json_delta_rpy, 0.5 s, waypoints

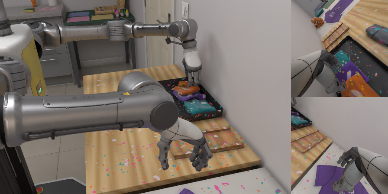R 514 -497 981, -8 1 -100, 100 0 -8, 59, tips 12 13 134, 25 88 135, 7 88 135, -11 89 131. L 758 65 912, 11 30 -95, 0 95 30, 47, tips 13 -19 134, 25 -82 135, 6 -82 135, -11 -83 131. Base. Camera 350 -932 1427, 17 85 -49, 98 -22 -4

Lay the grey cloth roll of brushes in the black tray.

{"right": {"position": {"x": 0.1, "y": -0.1, "z": -0.2}, "thumb": {"thumb_x": 0.1, "thumb_y": -0.3, "thumb_z": 0.0}, "index": {"index_x": -0.1, "index_y": -0.5, "index_z": 0.0}, "middle": {"middle_x": 0.0, "middle_y": 0.2, "middle_z": 0.0}, "ring": {"ring_x": 0.0, "ring_y": -0.6, "ring_z": 0.0}}, "left": {"position": {"x": -20.3, "y": 22.1, "z": -1.3}, "rotation": {"roll": -5.4, "pitch": 3.9, "yaw": 33.7}, "grip": 0.46, "thumb": {"thumb_x": 0.3, "thumb_y": 0.3, "thumb_z": 0.0}, "index": {"index_x": 0.0, "index_y": -0.2, "index_z": 0.0}, "middle": {"middle_x": 0.0, "middle_y": -0.1, "middle_z": 0.0}, "ring": {"ring_x": 0.0, "ring_y": 0.4, "ring_z": 0.0}}}
